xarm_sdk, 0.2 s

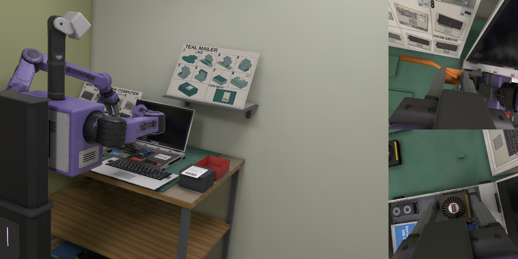R 605 86 854, 0 50 -87, 100 1 0, 73. L 630 170 1001, 50 0 -87, 1 -100 0, 34. Base. Camera -1002 -1056 1486, 88 40 -26, 44 -89 10
right.set_servo_cartesian([605.1, 86.3, 854.5, -179.9, -29.9, 90.3])
right.set_gripper_position(660)
left.set_servo_cartesian([629.6, 169.7, 1000.8, 179.7, -30.0, 0.5])
left.set_gripper_position(305)
base.move(0.0, 0.0, 0.0)

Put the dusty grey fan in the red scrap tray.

right.set_servo_cartesian([605.3, 86.1, 852.2, -180.0, -29.8, 90.3])
left.set_servo_cartesian([629.4, 170.2, 1001.3, 179.7, -30.0, 0.5])
left.set_gripper_position(10)
